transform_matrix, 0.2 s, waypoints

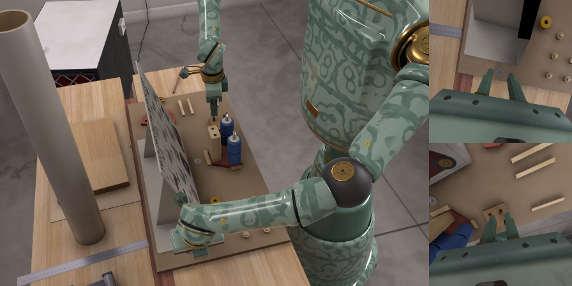R 358 -223 71, 0 0 -100, -25 -97 0, 20. L 558 225 57, -4 -35 -93, -100 9 0, 32. Base. Camera 679 791 959, -21 -68 -70, -94 33 -3
right matrix: 0.968 -0.252 -0.004 0.358 -0.252 -0.968 -0.001 -0.223 -0.004 0.002 -1.000 0.071; gripper: 0.020
left matrix: -0.083 -0.996 -0.036 0.558 -0.931 0.091 -0.355 0.225 0.356 0.004 -0.934 0.057; gripper: 0.032
base: 0.000 0.000 0.000

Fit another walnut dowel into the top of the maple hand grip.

right matrix: 0.968 -0.252 -0.004 0.358 -0.252 -0.968 -0.001 -0.224 -0.004 0.002 -1.000 0.061
left matrix: -0.083 -0.996 -0.036 0.558 -0.931 0.091 -0.354 0.225 0.356 0.004 -0.935 0.057
